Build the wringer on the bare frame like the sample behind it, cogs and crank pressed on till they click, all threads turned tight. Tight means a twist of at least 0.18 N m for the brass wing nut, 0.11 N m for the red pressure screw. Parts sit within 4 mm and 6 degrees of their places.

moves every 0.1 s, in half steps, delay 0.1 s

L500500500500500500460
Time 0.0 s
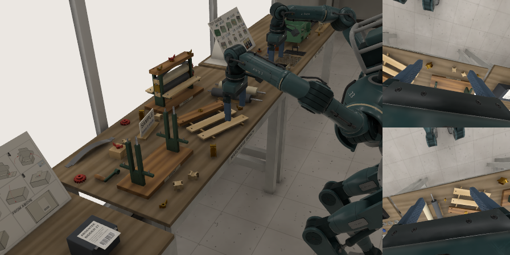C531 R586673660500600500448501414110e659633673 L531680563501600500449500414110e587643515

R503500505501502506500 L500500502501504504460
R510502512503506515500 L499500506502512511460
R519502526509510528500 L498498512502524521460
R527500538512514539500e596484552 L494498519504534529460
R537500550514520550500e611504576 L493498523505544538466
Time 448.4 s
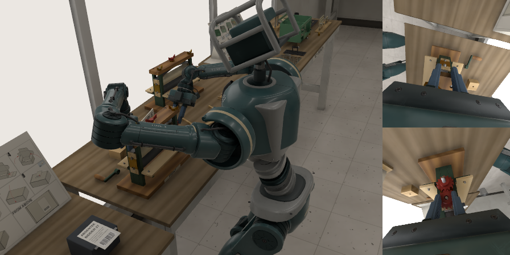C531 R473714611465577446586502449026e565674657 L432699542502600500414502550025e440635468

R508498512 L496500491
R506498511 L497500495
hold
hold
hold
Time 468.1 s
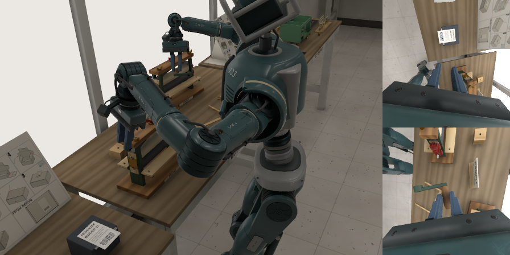C531 R481678664497594466404507527018e555643673 L443655484478597506442482580025e494620419

B503498478
hold
hold
hold
hold
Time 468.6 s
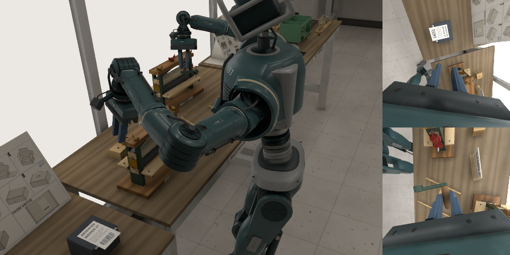C531 R485678667496594466405507530018e559643674 L440655488479597507446482582025e489620422

hold
hold
hold
R498502498
R495520487496502497500
R489544473495506493500
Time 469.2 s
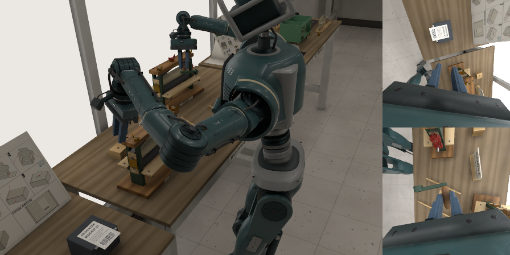C531 R485679666496594465405508531018e559644674 L440655489478597507446482582025e489620422

R484570460492510488500
R478588449491512486500
R475596444489514485500
R473600441489514483500
R473600441489514483500
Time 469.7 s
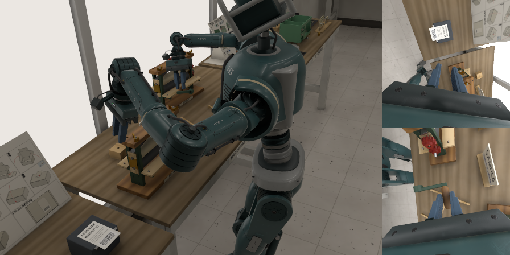C531 R479703653504590457411523540018e551653672 L440655489478597507446482582025e489620422

R473600441489514483500
R475594444491512484500
R476588446491512486500
R482572458492510488500
R488550471496506491500
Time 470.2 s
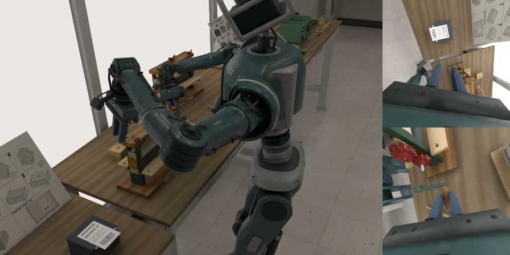C531 R472728638511584448421539546018e539666665 L440655489478597507446482582025e489620422

R493526484
R498512491498502498500
R498504498
hold
hold
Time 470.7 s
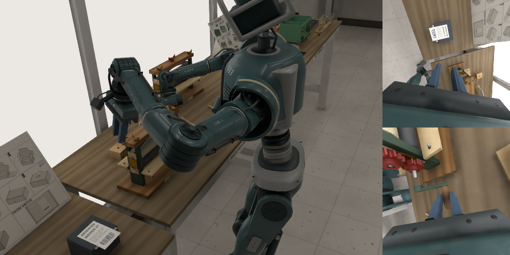C531 R471732635513583446423542547018e537668663 L440655489478597507446482582025e489620422

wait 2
R492498488498500502500 L496516520500496498500
R484498476497500504500 L492534541501490494500
R484500476497500504500 L487552563500484490500
R488500481 L486566579500480488500
R491500484 L484572589500478488500
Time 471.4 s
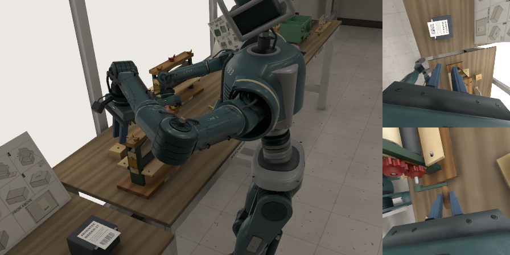C531 R469732631511583445422541547018e535669662 L438663499484599505437485577025e479617431

R491500484 L483574593500478488500e430488584
R491500486 L481576592498476487500e433494590
R492498488 L482576590498476487500e438504595
L483576593500476490500e446512597
L484570589500478490500
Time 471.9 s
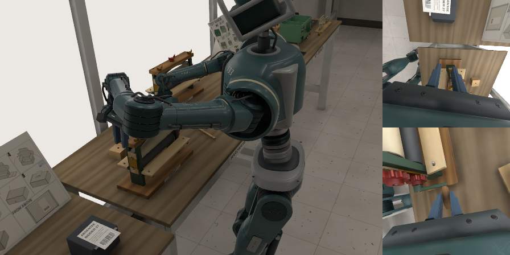C531 R466732628511583445422541547018e533670661 L434684524495600501421496561025e461617457

L487560575500482492500
L490546557499486494500
L497532536501492496500
L503524523
L504514511
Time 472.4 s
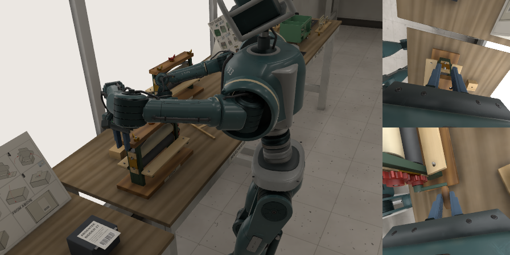C531 R466732628511583445422541547018e533670661 L432698540502600500413502550025e455623472

L503508505
L502504502
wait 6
L500500498
hold
hold
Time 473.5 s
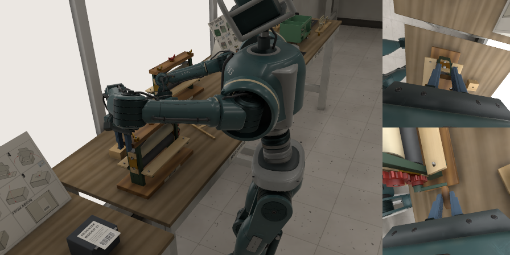C531 R466732628511583445422541547018e533670661 L432700541502600500414501550025e454624473

hold
R503506496500500500508
R507514495
R512520492
R517524489
R521526486500500500508
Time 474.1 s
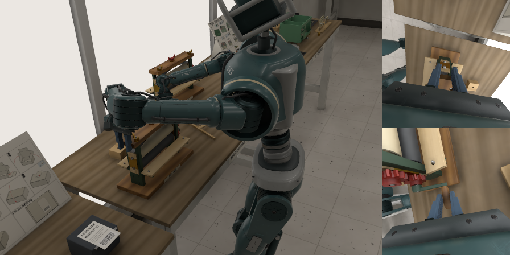C531 R468735627510583445422541547019e535671661 L432700541502600500414501550025e454624473

R526524485
R530520482
R530516482
R528512481
R526506483
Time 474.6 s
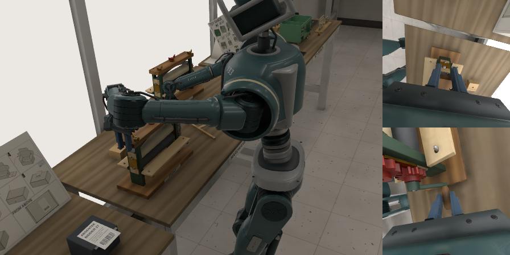C531 R475740623510583445422541547019e540672662 L432700541502600500414501550025e454624473

R524502484
R518500489
hold
hold
hold
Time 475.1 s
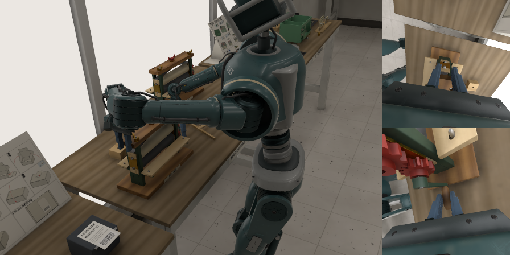C531 R479741620510583445422541547019e543672663 L432700541502600500414501550025e454624473

R500500500500500500518
hold
hold
hold
R499492506
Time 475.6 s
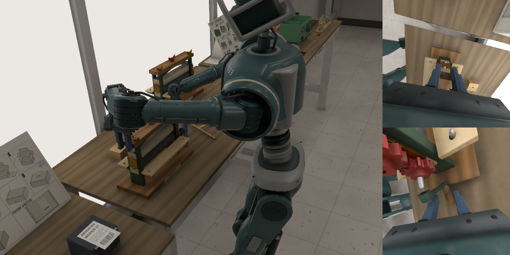C531 R479741620510583445422541547037e543672663 L432700541502600500414501550025e454624473

R497478516500500502500
R495468513500500510500
R496470501500502522500
R494472489499504535500
R493470482500506541500
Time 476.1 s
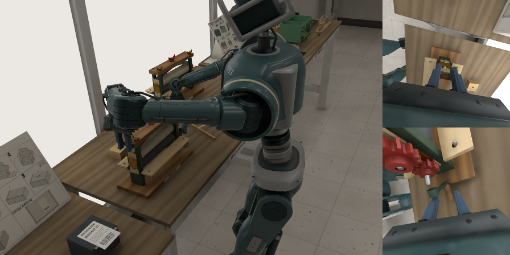C531 R478735621500584445418531548037e550668667 L432700541502600500414501550025e454624473

R493466482501506543500
R495468485500506541500
R493474484499504533500
R491482486500502520500
R492490488500502510500 L498500500
